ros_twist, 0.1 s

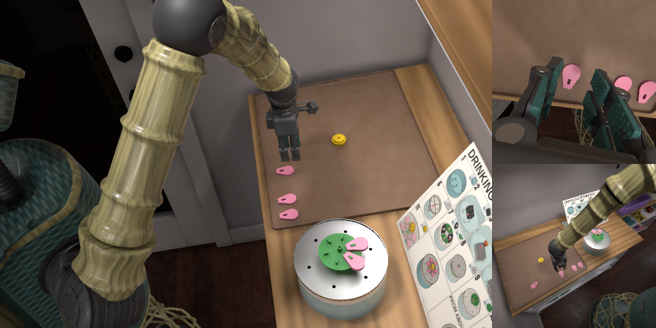R 673 -45 100, 0 0 -100, -68 -73 0, 38. Base. Camera 90 -832 1142, 33 59 -74, 76 -63 -16

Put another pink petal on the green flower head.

twist: {linear: {x: -0.001, y: 0.001, z: -0.089}, angular: {x: 0.00, y: 0.00, z: 0.00}}
gripper: {position: 0.038}
cmd_vel: {linear: {x: 0.000, y: 0.000}, angular: {z: 0.00}}
